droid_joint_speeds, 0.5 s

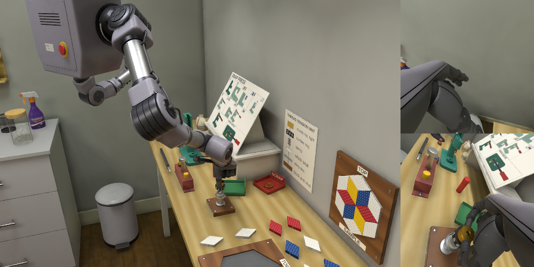R joints -46 45 111 50 -25 -23, 228 -406 103, -1 1 -100, 89 46 -1, 11, tips 15 27 108, 22 62 110, 5 44 65, -12 41 58, -27 38 53. L joints 17 5 91 -35 -87 92, 546 418 301, 38 5 -92, 2 -100 -5, 96, tips 15 12 123, 26 -105 124, 5 -106 125, -16 -106 122, -40 -102 103. Torso joints 678. Camera -637 -1060 779, 70 60 -40, 64 -77 -4

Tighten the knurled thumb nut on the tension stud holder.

[0.06, -0.69, -0.08, -2.07, -0.36, 2.48, 1.00, 0.000, 0.000, 0.000, 0.000, 0.000, 0.000, 0.000, 0.002, -0.004, 0.000, 0.005, -0.005, -0.001, 0.003, -0.005, 0.00, 0.00, 0.00, 0.00, 0.00, 0.00, 0.00, 0.000, 0.000, 0.000, 0.000, 0.000, 0.000, 0.000, 0.000, 0.000, 0.000, 0.000, 0.000, 0.000, 0.000, 0.000, 0.000]
